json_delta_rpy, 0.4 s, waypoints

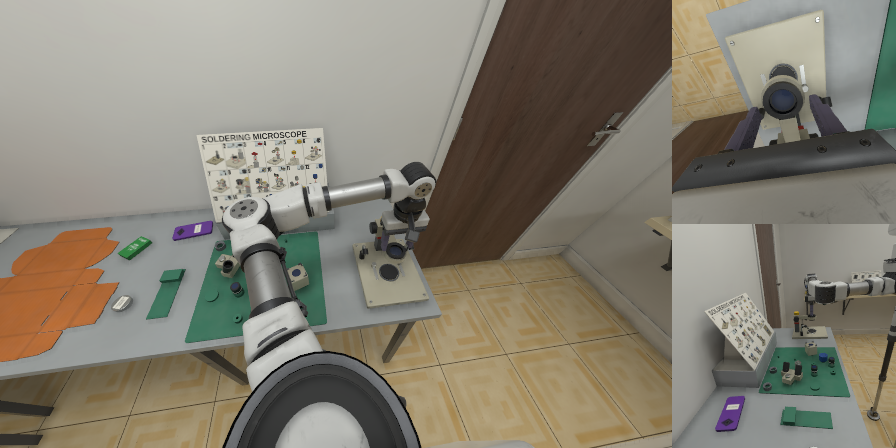R 638 -242 169, 0 0 -100, -1 100 0, 68. Base. Camera 250 -11 680, 69 -9 -72, -13 -99 0

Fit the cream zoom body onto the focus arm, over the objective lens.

{"arm": {"position": {"x": 2.4, "y": 62.8, "z": 9.3}, "rotation": {"roll": 0.0, "pitch": -0.1, "yaw": 22.2}, "grip": 0.75}, "base": {"forward": 0.0, "left": -0.1, "turn_left": 0.0}}
